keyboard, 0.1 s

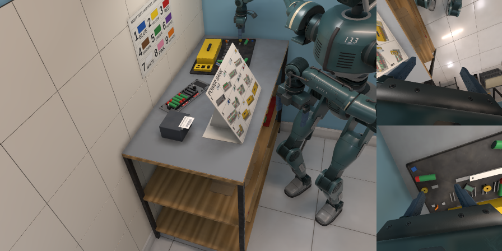R 215 955 1824, -1 100 1, -33 0 -94, 73. L 286 821 889, 0 100 0, 55 0 -84, 110. Base. Camera 1044, -9 68 73, 99 13 0

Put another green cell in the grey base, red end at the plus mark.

R> d9 f8 w9 e1
